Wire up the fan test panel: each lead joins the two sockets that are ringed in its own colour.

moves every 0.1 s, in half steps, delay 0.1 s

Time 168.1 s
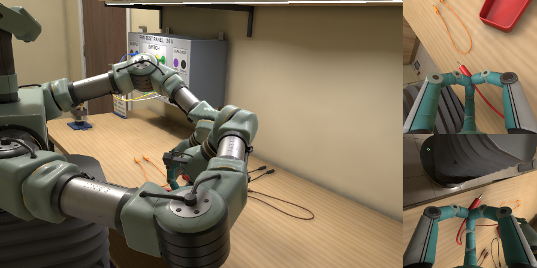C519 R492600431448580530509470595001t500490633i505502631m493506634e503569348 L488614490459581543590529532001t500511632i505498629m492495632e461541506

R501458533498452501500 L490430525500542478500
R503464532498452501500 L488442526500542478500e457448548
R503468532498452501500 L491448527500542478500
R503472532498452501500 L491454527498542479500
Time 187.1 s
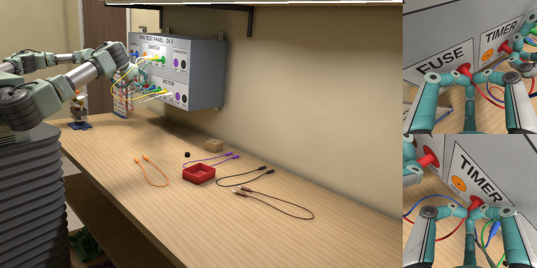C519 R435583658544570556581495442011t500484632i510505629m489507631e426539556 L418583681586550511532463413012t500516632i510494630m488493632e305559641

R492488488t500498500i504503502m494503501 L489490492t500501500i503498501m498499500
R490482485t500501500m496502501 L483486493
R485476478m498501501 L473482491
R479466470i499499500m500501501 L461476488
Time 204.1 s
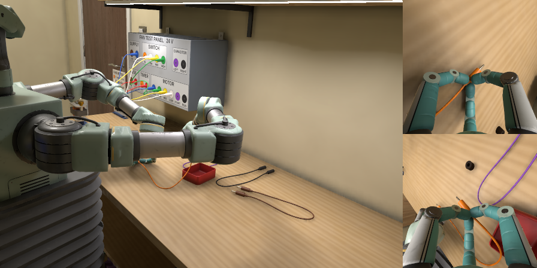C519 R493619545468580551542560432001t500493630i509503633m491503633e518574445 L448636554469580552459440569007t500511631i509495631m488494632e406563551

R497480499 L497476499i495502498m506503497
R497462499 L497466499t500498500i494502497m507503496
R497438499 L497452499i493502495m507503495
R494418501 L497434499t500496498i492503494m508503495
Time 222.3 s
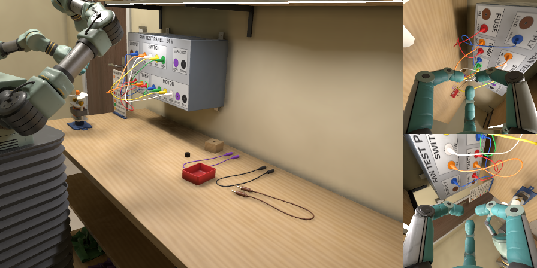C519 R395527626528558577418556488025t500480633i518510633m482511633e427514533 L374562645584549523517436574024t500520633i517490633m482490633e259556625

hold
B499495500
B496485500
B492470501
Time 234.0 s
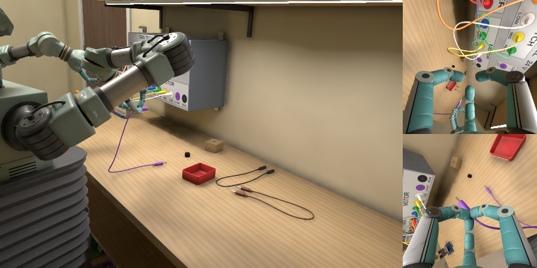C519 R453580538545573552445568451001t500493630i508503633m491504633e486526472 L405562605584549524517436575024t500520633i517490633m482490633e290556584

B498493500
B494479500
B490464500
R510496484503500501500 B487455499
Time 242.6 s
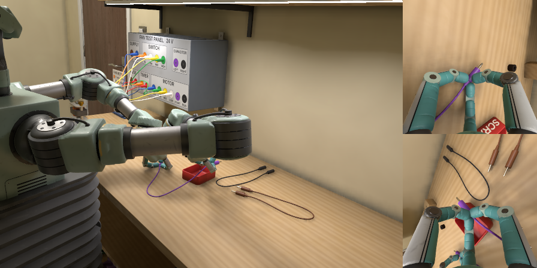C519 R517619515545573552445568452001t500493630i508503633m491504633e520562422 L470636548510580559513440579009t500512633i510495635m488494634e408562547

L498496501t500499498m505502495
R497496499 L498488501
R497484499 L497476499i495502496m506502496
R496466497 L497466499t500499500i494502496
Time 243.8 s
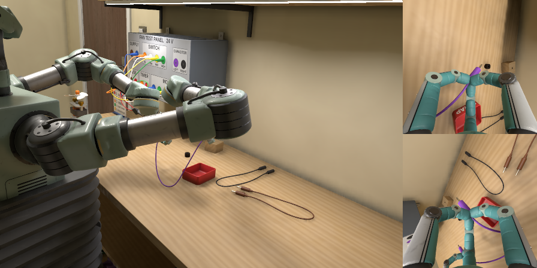C519 R513593519543572554442568455001t500493630i508503633m491504633e517548424 L469609550513579560514438578002t500508630i508497632m490496632e402543548

R411464591518504513500 L451396562507532479500t500494497i487506490m513506491
R407476591519506515500 L447408569506536477500i486506489m514506490
R403478588521506516500e474496600 L444420572504538476500
R402482586522506518500e468498598 L442426573503538474500
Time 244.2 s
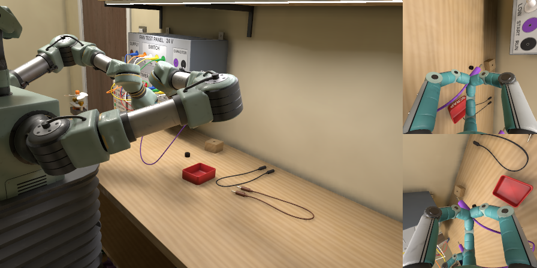C519 R500585534539570560436567464001t500493630i508503633m491504633e514544439 L462591560532574559520434572002t500507630i508497632m490496632e382534558

R401484585522506518500 L442432576498538474500
R401486585522506518500 L440436577496538473500t500493496i485507489
R399486585521504516500 L440434581494538474500
R399486585521504516500 L439432584492536475500e355556527
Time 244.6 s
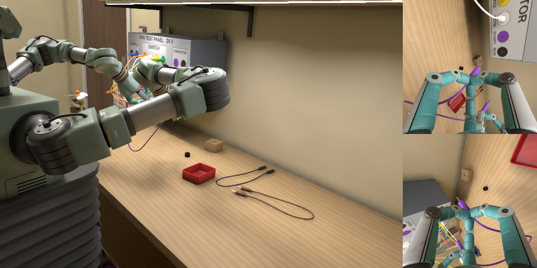C519 R483583549535566567428564475001t500493630i508503633m491504633e508544456 L454579572555568549526430567002t500507630i508497633m490496633e356539569

R399486584519504515500 L441432583493532477500e377546514
R400486583518504513500 L443434579493528481500
R407486577514504511500 L454444565493522486500
R417488570513504509500e433500576 L464456549496516491500
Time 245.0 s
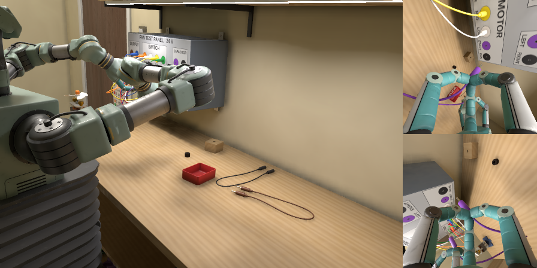C519 R466581564531561573422560483001t500493630i508503633m491504633e499545472 L444568586572561533530430565001t500507630i508497633m490496633e333546572

R434488555510502506500e441486556 L480472528
R451492540e452484539
R470492521504500503500
hold
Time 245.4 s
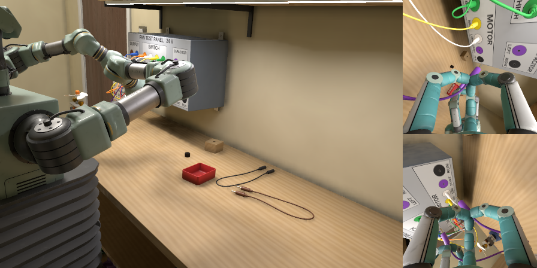C519 R454579576530558576419557488001t500493630i508503633m491504633e488543483 L440563593576559527531430564001t500507630i508497633m490496633e328548572

hold
hold
hold
hold
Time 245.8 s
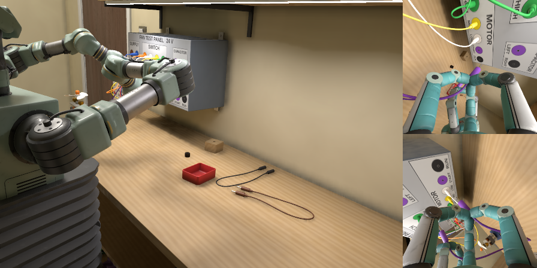C519 R452579577529557577418557489001t500493630i508503633m491504633e487543484 L440563593576559527531430564001t500507630i508497633m490496633e328548572

hold
R503498496 L502498495
R504498494 L501498493
hold
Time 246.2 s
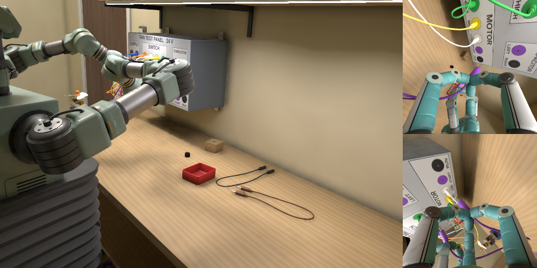C519 R452579577529557577418557489001t500493630i508503633m491504633e487543484 L440563593576559527531430564001t500507630i508497633m490496633e328548572

L502498495
hold
R501496497
hold
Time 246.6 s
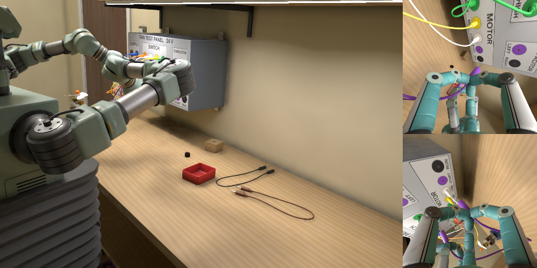C519 R452579577529557577418557489001t500493630i508503633m491504633e487543484 L440563593576559527531430564001t500507630i508497633m490496633e328548572

hold
hold
R503502514 L512480496
R505508533 L525460497
R518514558 L548436503
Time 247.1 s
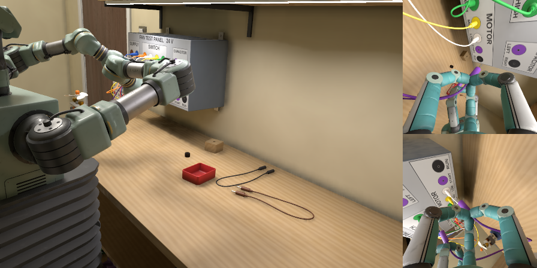C519 R453579578529557577418557489001t500493630i508503633m491504633e487543484 L441562593576559527531430564001t500507630i508497633m490496633e328548572

R532516573502500499500 L567426509501498502500
R551512580 L584430525
R563508578 L596442540
R564502562 L587464546500498500500
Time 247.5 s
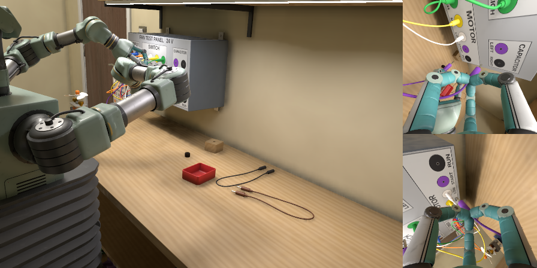C519 R458582591529557577419557489001t500493630i508503633m491504633e484549489 L452551596576559527532430564001t500507630i508497633m490496633e340541571

R557500548 L571482545
R540498531 L548492534
R526496521 L532496524
R513496509
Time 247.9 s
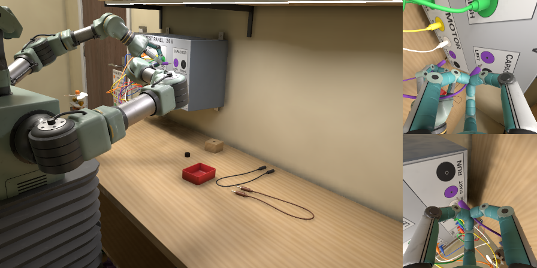C519 R468583599529557577419557489001t500493630i508503633m491504633e483553491 L464548603575560527532430565001t500507630i508497633m490496633e356539569

L508496503
hold
hold
hold
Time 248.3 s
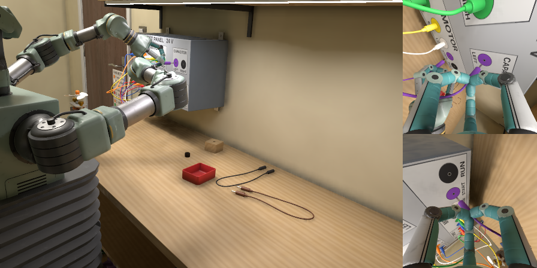C519 R469583600529557577419557489001t500493630i508503633m491504633e483554492 L466548605576559528531430564001t500507630i508497633m490496633e359539568

hold
hold
R506496499 L503498501
R511496504 L507498505
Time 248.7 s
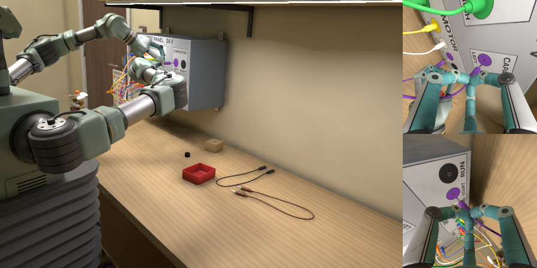C519 R469583600529557577419557489001t500493630i508503633m491504633e483554492 L466548605576559528531430564001t500507630i508497633m490496633e359539568

R513496505 L511498508
R510498506 L512498507
R509498509 L513498505
R507498510 L514500502
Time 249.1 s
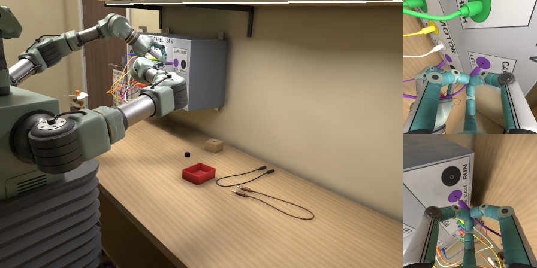C519 R471583602529557577419557489001t500493630i508503633m491504633e482555492 L467548607576559528531430564001t500507630i508497633m490496633e361539568

R509498509 L513498503
R512496505 L511498504
L508496503
hold
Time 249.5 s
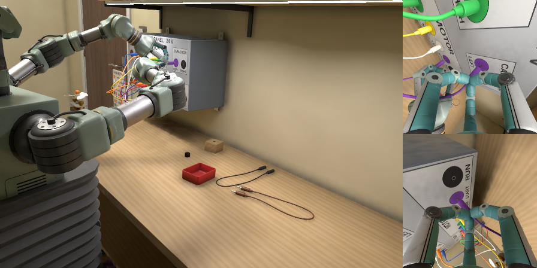C519 R472583604529557577419557489001t500493630i508504633m491504633e481556493 L469548608576559528531430564001t500507630i508496633m490496633e363539567

R506498499 Lt500493496i485508488m515507489
hold
L504500500502498499500
hold
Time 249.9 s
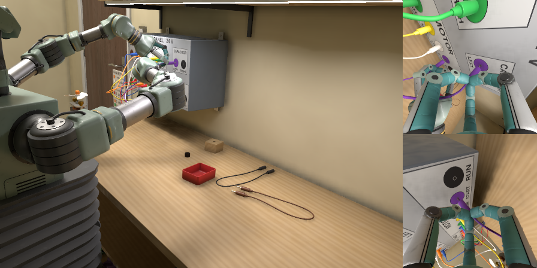C519 R472583604529557577419557489001t500493630i508504633m491504633e481556493 L469548608576559528531430564001t500506630i508496633m491495633e364539567

hold
L502498499
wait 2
R507498501 L505498502
R513498503 L510498506
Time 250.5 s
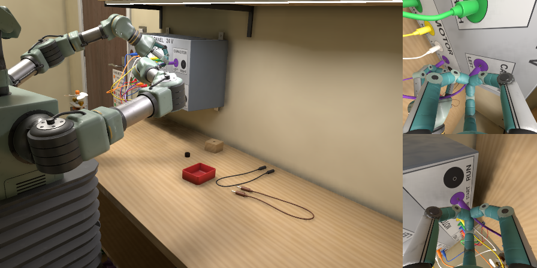C519 R472583604529557577419557489001t500493630i508504633m491504633e481556493 L469548608576559529530430564001t500506630i508496633m491495633e364539567

R517498507 L514498511
R523498511 L518500513
R523500511 L518500513
R526500512 L521500514
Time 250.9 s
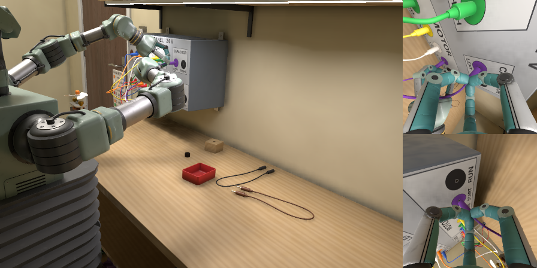C519 R474583605529557577419557489001t500494629i508504633m491504633e481556493 L471548609576559528531430564001t500505630i508495634m491495633e366539567

R529502513 L522502518t500494496i484510487m515509488
R531502514 L525504519
R529502514 L525504519
hold
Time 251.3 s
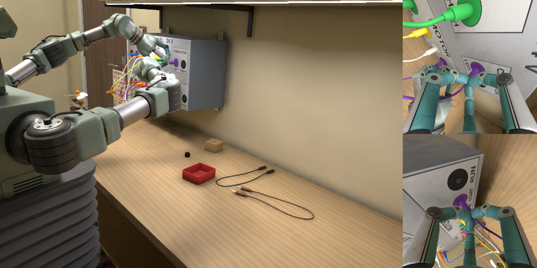C519 R474582606529557577419557488001t500495629i509506632m491505633e480557494 L471547610576559528531430564001t500504629i508494634m491493633e370540565

hold
hold
hold
hold
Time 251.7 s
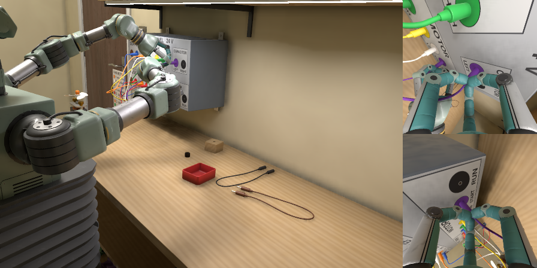C519 R475583606529557577419557488001t500495629i509506632m491506633e480558494 L472547610576559528531430565001t500503629i508493633m491493633e371540565

L518504513
hold
R520502508m514492489 L515504513t500497497i485511488m514510489
R514502502t500498500i492495493m507495493 L510504506t500502500i492507493m508507493
R508502498t500490503i502501498m498501498 L504504503t500511503i502501498m498501498
R507500496t500485504i508504500m492504500 L503502501t500516504i509497500m493497500
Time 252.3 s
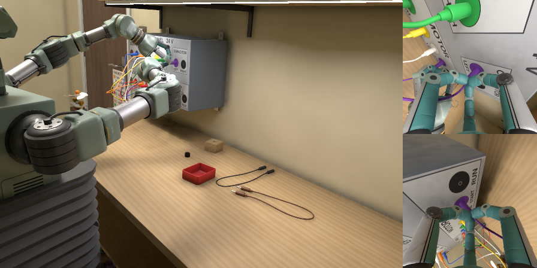C519 R475583606529557577419557489002t500494628i509505632m491505632e480558494 L472547610576559528531430564002t500505629i508494632m490493632e371540565

R504500496t500485505i509505501m491505501 L500500500t500516504i510496501m492497501
Rt500491503i507504502m492504502 L497500495t500509502m492497502
R498494492m496502501 L491492491t500503501i503498500m496499501
R498488487m499500500 L488488490t500502501m499500500
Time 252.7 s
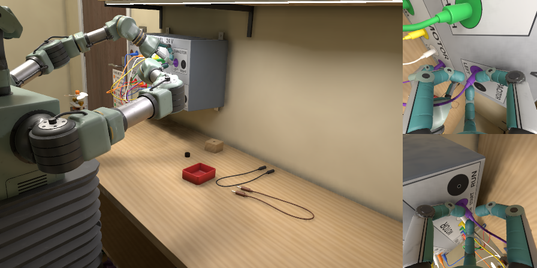C519 R476584606530557577419557489023t500482631i517510632m482510633e481557494 L473548611576559529530430564025t500520632i517490633m482490632e369540566

R495486480t500496502m501500500 L485486487t500499500
R482486469 L477488480t500499500m501500500
R464488458t500501500e514480484 L463490471
R442486442 L449490460
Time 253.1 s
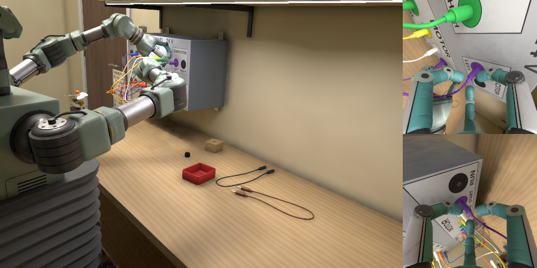C519 R474582603529557577419557489026t500478634i518510633m482510633e482556492 L470547609576559529530430564025t500520633i518490632m482490632e366539567

R423484426t500502499 L433488451
R409484411 L418484438
R408484400 L410484431
R416488390 L406484426
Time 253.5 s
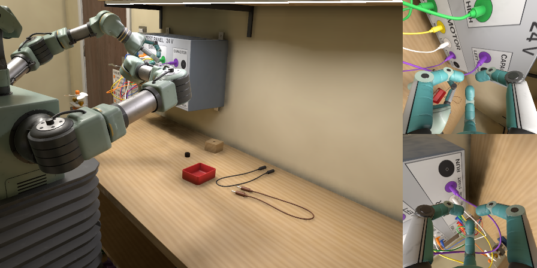C519 R461580591530556577419557489025t500480633i518510633m482510633e485550489 L458545601576559529530429564024t500520633i518490632m482490633e353538569

R441496384 L403484425
R490508385496500497500 L404484427
R542518395493500495500e558486436 L410484431
R588528416489500492500e569502428 L423486440e429494486
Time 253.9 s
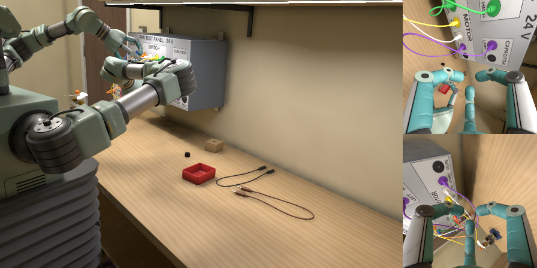C519 R453580573530556577419558489025t500480633i518510633m482510633e488543483 L441543590576558529530429564024t500520633i518490632m482490633e335537569

R614534437487502491500e568512426 L439488450
R626536453483502488500 L455492464
R631536462480502487500 L470496475
R631534467479500486500 L484496486
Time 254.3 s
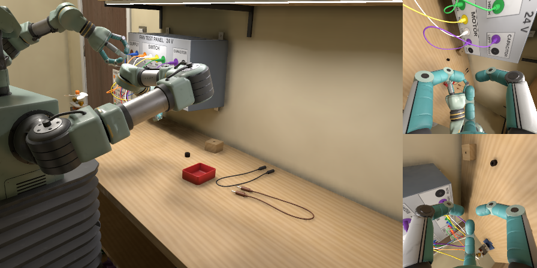C519 R471586562534560572423562485025t500480633i518510633m482510633e499544471 L431541582576559529530429564024t500520633i518490632m482490633e324536567

R631534467479500484500
R630534465477500485500
R630534465475500486500
R630534465476500487500e526514454
